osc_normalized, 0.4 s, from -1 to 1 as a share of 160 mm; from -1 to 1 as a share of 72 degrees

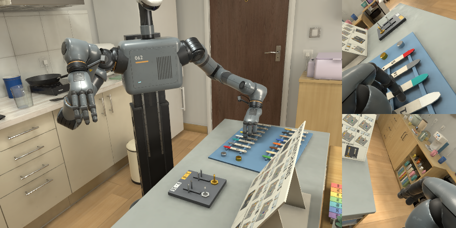R 480 -301 325, 0 1 -100, 100 0 0, 96, tips 17 -13 122, 29 106 123, 6 107 125, -18 107 121. L 310 395 31, 1 0 -100, -72 69 0, 13, tips 17 -26 124, 25 -67 125, 6 -44 75, -13 -40 66. Base. Camera 1334 -260 596, -91 24 -34, 28 96 -7

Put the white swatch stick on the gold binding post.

[0.000, 0.000, 0.000, 0.000, 0.000, 0.000, -1.00, 0.000, 0.000, 0.000, 0.000, 0.000, 0.000, 0.000, 0.000, 0.000, 0.000, 0.000, 0.000, -0.001, -0.001, -0.041, 0.000, 0.000, 0.000, 0.71, 0.000, 0.000, 0.000, 0.000, -0.006, 0.000, 0.000, 0.000, 0.000, 0.000, 0.000, 0.000, 0.000, 0.000, 0.000]
